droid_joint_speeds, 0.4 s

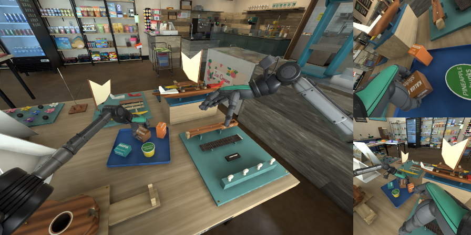R joints 50 59 -24 103 100 -74 18, 497 -192 264, -26 56 -79, 91 42 0, 96, tips 15 -12 123, 21 106 124, 4 106 125, -13 107 122, -28 104 102. L joints 64 18 -49 55 58 -56 -26, 679 101 36, 7 6 -100, -70 71 0, 53, tips 16 -15 124, 21 -83 125, 4 -82 125, -13 -82 122, -28 -81 109. Torso joints 240. Base. Camera 148 -12 525, 79 -11 -60, -13 -99 2

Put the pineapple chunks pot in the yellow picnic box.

[0.02, -0.04, -0.04, 0.01, -0.05, 0.01, 0.00, 0.00, 0.000, 0.012, 0.002, 0.000, -0.012, 0.002, 0.000, -0.013, 0.000, 0.000, -0.013, 0.000, 0.000, -0.010, 0.005, 0.02, 0.01, 0.01, 0.03, 0.00, -0.04, 0.02, 0.61, -0.002, -0.003, -0.001, 0.000, 0.000, 0.000, 0.000, 0.000, 0.000, 0.000, 0.000, 0.000, 0.000, 0.000, 0.000, 0.000, 0.000, 0.000, 0.000]
